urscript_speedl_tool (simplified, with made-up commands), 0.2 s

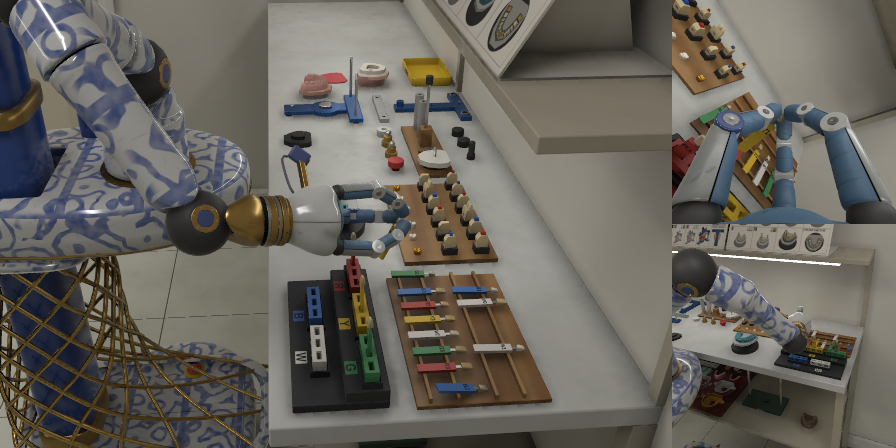R 79 459 778, 92 17 34, 38 -41 -83, 5, tips 0 -11 146, 7 4 145, -10 6 147. Base. Camera 596, 0 52 86, 100 0 0

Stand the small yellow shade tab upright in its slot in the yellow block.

speedl(in_tool([0.003, 0.013, -0.105, -0.50, 0.47, -0.01]), a=5)
rq_move(255)
set_thumb([0.000, 0.000, 0.000])
set_index([0.000, 0.000, 0.000])
set_middle([0.000, 0.000, 0.000])
set_base([0.000, 0.000, 0.00])
